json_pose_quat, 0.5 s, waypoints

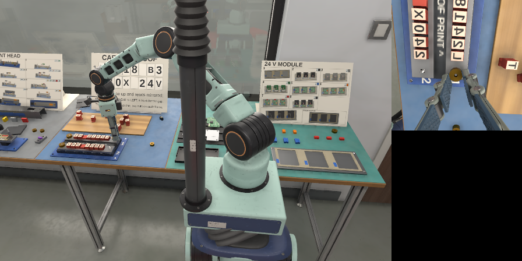R 329 541 49, 0 1 -100, 95 32 1, 23. Base. Camera -559 70 746, 80 10 -59, 11 -99 -2
{"arm": {"position": [0.329, 0.541, 0.049], "rotation": [0.001, -0.583, -0.813, -0.004], "gripper": 0.023}, "base": [0.000, 0.000, 0.000]}

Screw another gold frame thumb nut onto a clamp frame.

{"arm": {"position": [0.324, 0.542, 0.049], "rotation": [0.001, -0.879, -0.477, -0.004], "gripper": 0.029}}
